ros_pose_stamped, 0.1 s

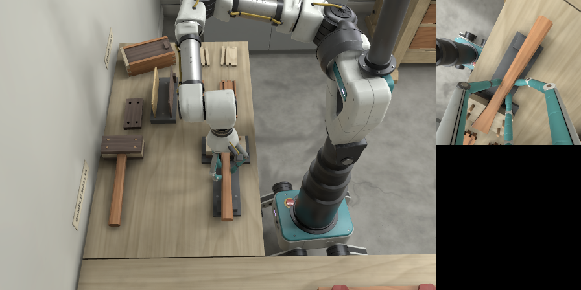R 384 67 49, -3 3 -100, 100 -9 -3, 31, tips 0 -24 200, 18 12 199, -18 11 198. Camera 460 707 1125, -5 -56 -83, -99 10 -1
pose: {position: {x: 0.3836, y: 0.0675, z: 0.0493}, orientation: {x: -0.739, y: -0.674, z: 0.001, w: 0.019}}
gripper: {position: 0.0314}
thumb: {thumb_x: 0.0000, thumb_y: -0.0236, thumb_z: 0.1998}
index: {index_x: 0.0180, index_y: 0.0116, index_z: 0.1991}
middle: {middle_x: -0.0182, middle_y: 0.0112, middle_z: 0.1983}

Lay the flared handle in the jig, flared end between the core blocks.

pose: {position: {x: 0.3826, y: 0.0667, z: 0.0434}, orientation: {x: -0.739, y: -0.674, z: 0.001, w: 0.019}}
gripper: {position: 0.0164}
thumb: {thumb_x: 0.0000, thumb_y: -0.0114, thumb_z: 0.1967}
index: {index_x: 0.0129, index_y: 0.0025, index_z: 0.1965}
middle: {middle_x: -0.0152, middle_y: 0.0041, middle_z: 0.1965}
